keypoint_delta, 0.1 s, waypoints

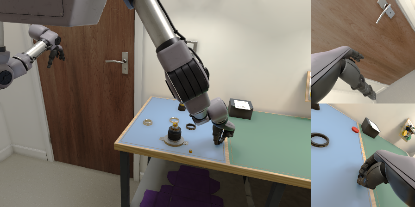R 308 526 817, 0 100 0, 70 0 71, 12, tips 15 31 125, 21 58 125, 5 58 126, -11 40 63, -27 38 57. L -545 292 1187, -25 94 24, -23 18 -96, 96, tips 15 12 123, 26 -105 124, 5 -106 125, -16 -106 122, -40 -102 103. Base. Camera 544, 2 40 92, 100 -5 0

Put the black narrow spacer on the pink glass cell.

R483475501508500509491500492t500505499i500498499m500498500r500501499l500501498 L500500500 B500499500
